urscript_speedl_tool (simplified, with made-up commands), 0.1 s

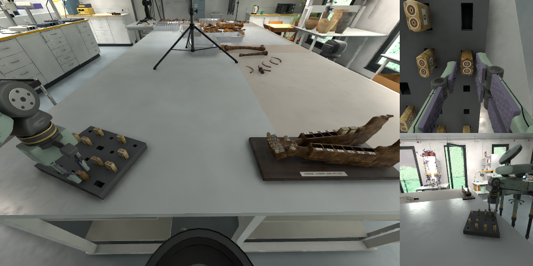R -370 389 247, 0 100 0, -36 0 -93, 26. Base. Head -1 43. Camera 452, 0 68 73, 100 0 0

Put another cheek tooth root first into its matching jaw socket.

speedl(in_tool([0.000, 0.000, 0.000, 0.00, 0.00, 0.00]), a=5)
rq_move(199)
set_base([0.000, 0.000, 0.00])
set_head([0.00, 0.00])
